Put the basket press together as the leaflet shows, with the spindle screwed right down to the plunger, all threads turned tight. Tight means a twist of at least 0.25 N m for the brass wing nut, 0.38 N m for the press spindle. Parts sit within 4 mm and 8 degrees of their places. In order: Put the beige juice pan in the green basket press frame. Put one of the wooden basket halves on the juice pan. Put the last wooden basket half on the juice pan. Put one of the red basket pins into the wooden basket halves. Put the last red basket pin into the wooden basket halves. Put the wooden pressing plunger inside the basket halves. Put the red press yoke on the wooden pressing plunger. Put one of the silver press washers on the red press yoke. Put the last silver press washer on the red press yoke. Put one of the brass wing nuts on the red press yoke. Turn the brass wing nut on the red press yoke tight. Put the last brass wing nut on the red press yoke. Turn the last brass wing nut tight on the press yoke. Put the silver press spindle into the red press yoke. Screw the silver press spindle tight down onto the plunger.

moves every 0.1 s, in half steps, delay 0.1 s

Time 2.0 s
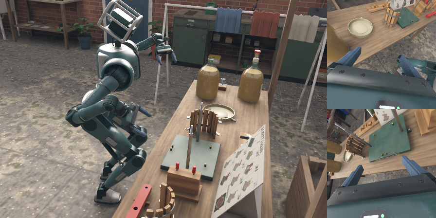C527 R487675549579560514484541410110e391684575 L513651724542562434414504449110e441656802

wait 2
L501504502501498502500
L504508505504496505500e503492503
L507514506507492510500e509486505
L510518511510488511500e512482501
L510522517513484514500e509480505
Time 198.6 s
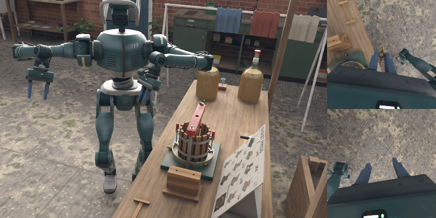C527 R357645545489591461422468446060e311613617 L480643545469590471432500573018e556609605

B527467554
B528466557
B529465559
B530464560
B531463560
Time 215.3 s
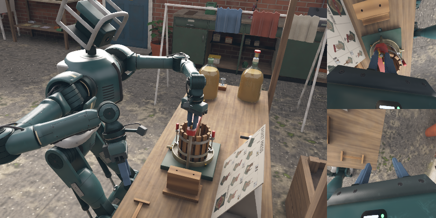C527 R480645417529591472511468406060e394613411 L539657522500600500425499566018e525608595

hold
hold
hold
hold
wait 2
L502464499
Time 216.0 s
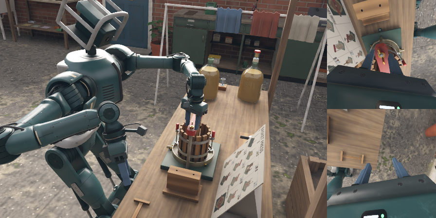C527 R480645417529591472511468406060e394613411 L539657522500600500425499566040e525608595

L502432499500500500508
L500436500
L500464500
L500484500
hold
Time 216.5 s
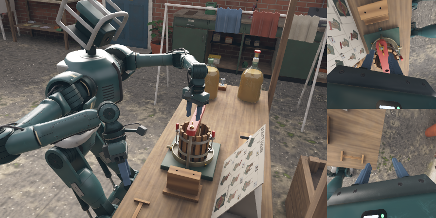C527 R480645417529591472511468406060e394613411 L539645522500600500425500566040e525603594

hold
hold
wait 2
B500501498
B499505494
B497510487
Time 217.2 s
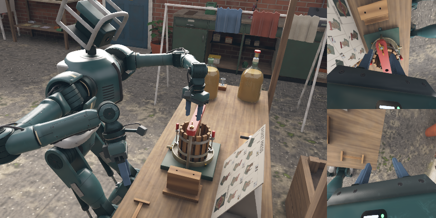C527 R479645417529591472510468406060e394613411 L539645522500600500425499566048e525602594

L501500502 B496515479
B495520472
B495524467
B494528462
B493531458
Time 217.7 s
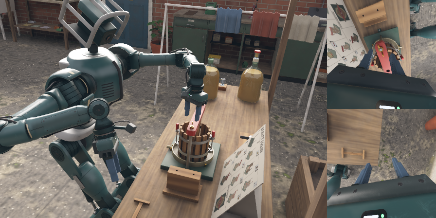C527 R469645422527592470502468405060e383613423 L537645521500600500431499572048e529602594

B492533454
B492535451
B492537449
B492537450
B492536450
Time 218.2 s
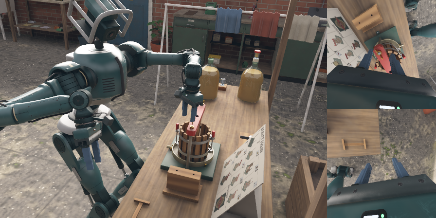C527 R448645434521591465485468406060e364613450 L533645520500600501445499583048e538602593

B493535451
B493534453
B493532457
B493528461
B494524466
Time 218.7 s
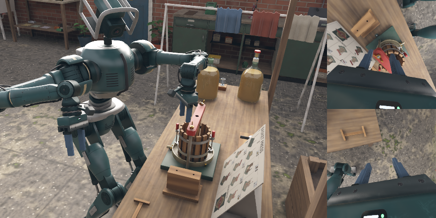C527 R431645450514591462469468411060e350613481 L529645519500600501461499592048e547602590

B495520471
B496516478
B498511485
B499506492
hold
